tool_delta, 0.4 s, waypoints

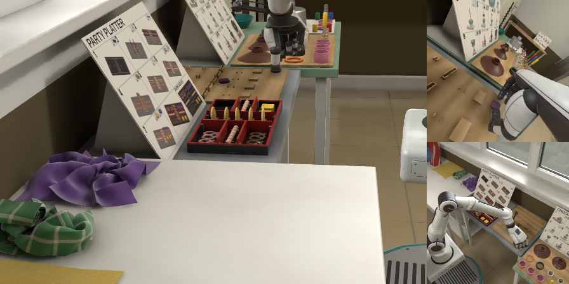R 165 518 1947, 1 100 0, 19 0 98, 14, tips 24 42 155, 24 92 157, 9 62 105, -14 57 93, -31 55 84. Base. Camera 1266, -1 35 94, 100 4 0

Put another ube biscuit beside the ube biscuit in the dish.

R500499513500500501500t500500500i500499500m500499500r500500500l501500500 B500500500
